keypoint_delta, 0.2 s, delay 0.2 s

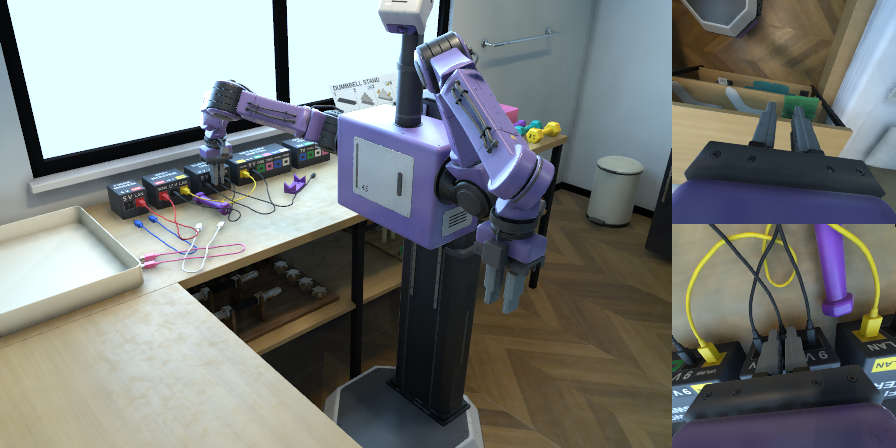R -391 745 1813, -4 100 4, -77 0 -64, 11. L 265 524 782, 0 100 0, 64 0 -77, 24. Base. Camera 801, 0 45 89, 100 0 0

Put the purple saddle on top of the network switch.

R502498499508499507492499494 L500500500 B500500500
